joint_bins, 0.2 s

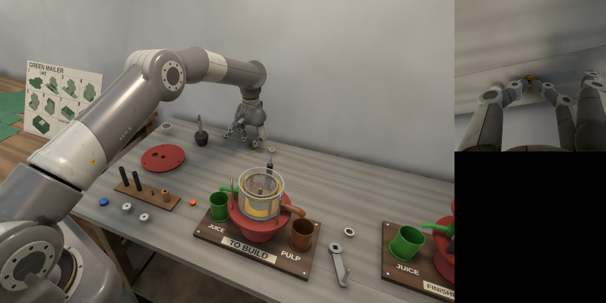R joints -11 65 -11 50 -9 72 -108, 816 81 32, 8 0 -100, 1 100 0, 4, tips 0 -16 176, 30 110 169, 0 12 179, -30 113 166. Torso joints 704. Base. Camera 98 -404 658, 60 51 -61, 63 -77 -3

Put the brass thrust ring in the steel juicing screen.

128 128 128 128 128 128 128 0 128 128 128 128 127 129 128 128 128 128 124 130 128 128 128 128
